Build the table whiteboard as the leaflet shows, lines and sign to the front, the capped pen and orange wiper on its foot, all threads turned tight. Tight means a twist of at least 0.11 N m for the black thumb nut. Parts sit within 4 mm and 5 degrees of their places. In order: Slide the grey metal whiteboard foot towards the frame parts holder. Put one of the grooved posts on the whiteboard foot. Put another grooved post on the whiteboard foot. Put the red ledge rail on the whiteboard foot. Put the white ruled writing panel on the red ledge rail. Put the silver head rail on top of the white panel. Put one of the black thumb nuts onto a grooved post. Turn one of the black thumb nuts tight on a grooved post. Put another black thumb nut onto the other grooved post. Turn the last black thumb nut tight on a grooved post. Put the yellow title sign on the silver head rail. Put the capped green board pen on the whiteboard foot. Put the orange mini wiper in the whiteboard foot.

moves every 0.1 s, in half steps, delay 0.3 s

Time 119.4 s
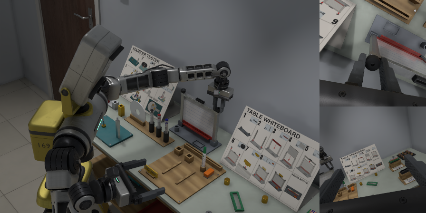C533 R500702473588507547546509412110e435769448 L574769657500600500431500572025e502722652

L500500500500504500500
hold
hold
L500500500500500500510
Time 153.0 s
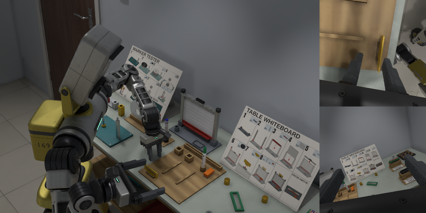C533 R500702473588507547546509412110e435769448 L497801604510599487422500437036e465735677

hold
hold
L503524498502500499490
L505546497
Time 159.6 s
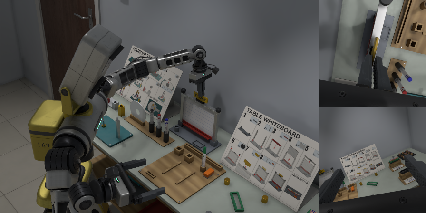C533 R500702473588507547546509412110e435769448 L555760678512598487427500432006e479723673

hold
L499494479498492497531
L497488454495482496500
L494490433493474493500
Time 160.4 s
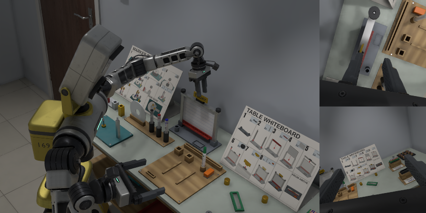C533 R500702473588507547546509412110e435769448 L554754664519597486440500420037e475723676

L487528407493466488500e484494508
L487536411495466489500e489504505
L486540414495466489500e502510499
L488548416495466489500e510520494
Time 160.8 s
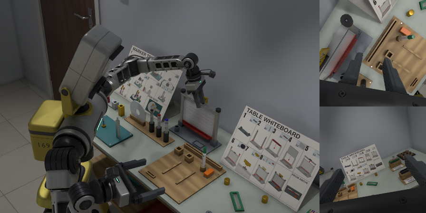C533 R500702473588507547546509412110e435769448 L551758644531594488462501407037e470723678

L490554419497466488500e523534483
L491562425497466488500e528542478
L495568432497466488500e534548472
L501572441499466487500
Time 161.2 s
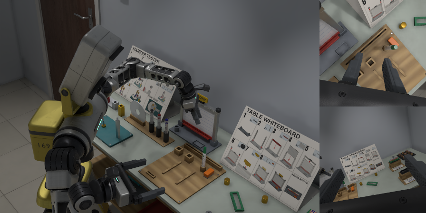C533 R500702473588507547546509412110e435768448 L548768626541591495486501401037e472727676

L506574449501466487500
L509566466501472490500
L512550481500480493500
L507528493501488494500
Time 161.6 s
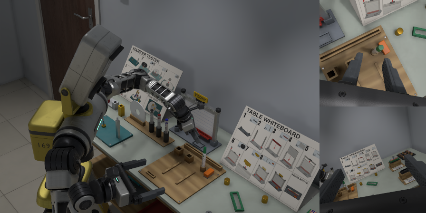C533 R500702473588507547546509412110e435769448 L548783613550587506512501401037e480739669

hold
hold
hold
hold
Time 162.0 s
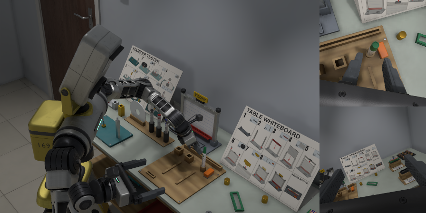C533 R500702473588507547546509412110e435769448 L549790610552584512522500402037e482745664

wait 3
L512518504
L525536506498500501500
L530548507
L529548508
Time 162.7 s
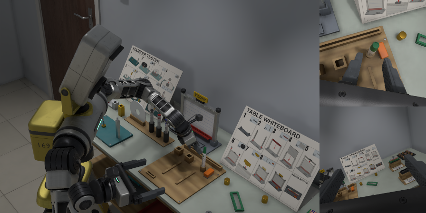C533 R500702473588507547546509412110e435769448 L550791610552584512521500402037e482745664

L526546507
L524540504
L519532504
L514524503
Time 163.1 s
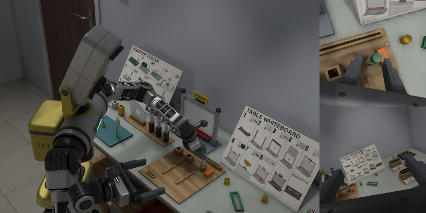C533 R500702473588507547546510412110e435769448 L557802612552585511521500402037e483749661

L507512503
L503504501
L500500500
hold
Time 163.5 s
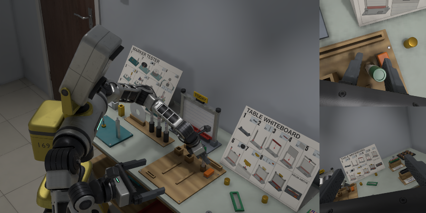C533 R500702473588507547546509412110e435769448 L560807613552585511521500402037e484751660

hold
hold
L500500500500500500475
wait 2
L500500500500500500494
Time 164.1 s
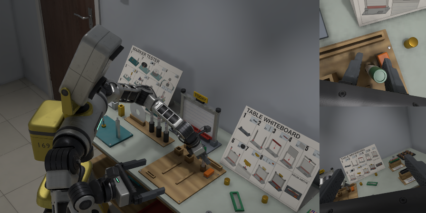C533 R500702473588507547546509412110e435769448 L560807613552585511521500402028e483751660

L500488500
L502470499
L500454500
L499450503500498500500
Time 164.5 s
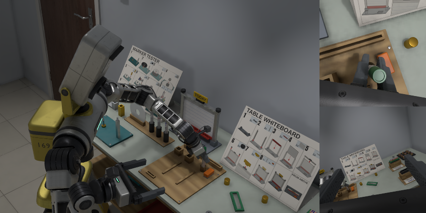C533 R500702473588507547546509412110e435769448 L560807613552585511521500402015e483751660

L495454515500494500500
L487460532502490499500
L477470557501486497500
L467480579501484497500
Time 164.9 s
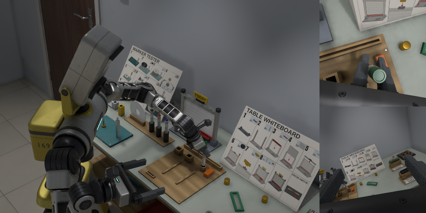C533 R500702473588507547546509412110e435769448 L559796614552585512523500403015e484747662

L461488595502482496500
L459494601502480496500e440448551
L459498601501480494500e440440547
L459500601502482496500
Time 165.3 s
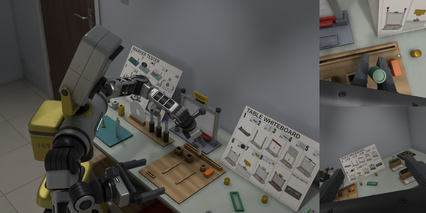C533 R500702473588507547546509412110e435769448 L554791627552584518533500405015e478742668

L460502603502482496500
L462502602502480496500
L462502602502480496500
L462502602503480498500
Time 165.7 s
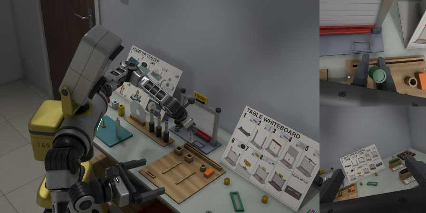C533 R500702473588507547546510412110e435769448 L544791652551581528547500412015e462727680

L462506602503480498500
L462512602502480496500
L465520588502482496500
L471526563503488498500
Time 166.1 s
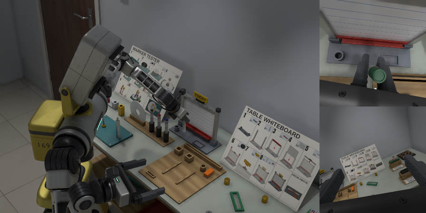C533 R500702473588507547546510412110e435769448 L536792674549579537560500420015e453715683

L480524536502494499500
L491512515
L498502504
hold
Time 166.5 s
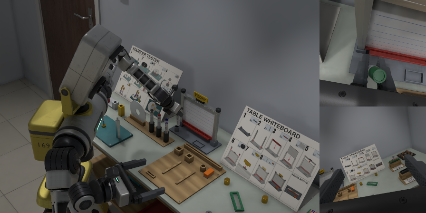C533 R500702473588507547546509412110e435769448 L530796688547578542567500426015e450710684

hold
hold
hold
L501500497
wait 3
L501506502
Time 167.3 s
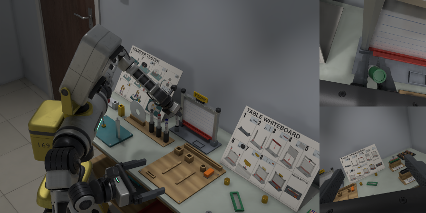C533 R500702473588507547546509412110e435769448 L530797689546578542568500426015e450710684

L501512502
L501512502
L498510501
L496506498
L495504496
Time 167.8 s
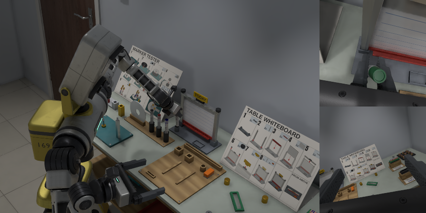C533 R500702473588507547546509412110e435769448 L530799689546578542567500426015e451711684

L499504498498500504500
L504504502494500509500
L506508506489500512500
L509512506489500512500
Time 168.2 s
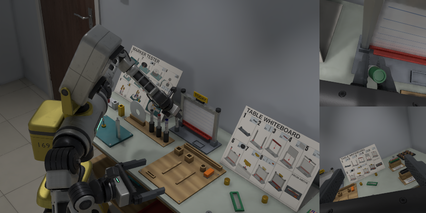C533 R500702473588507547546509412110e435769448 L529800689546578542568500426015e451712684

L505508504493500507500
hold
L501498502
hold
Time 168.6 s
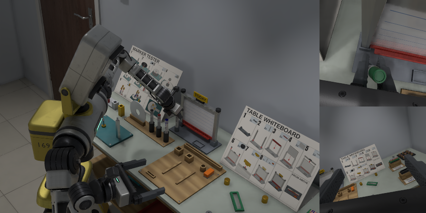C533 R500702473588507547546509412110e435769448 L531802690539584536568500426015e452713683

L500502500
L500514500
L500526500
L500526500
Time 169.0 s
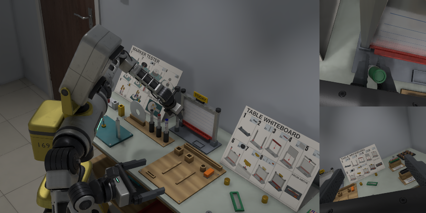C533 R500702473588507547546510412110e435769448 L531802690539585536568500426015e452713683

L500516500
L500506500
L500502500
hold
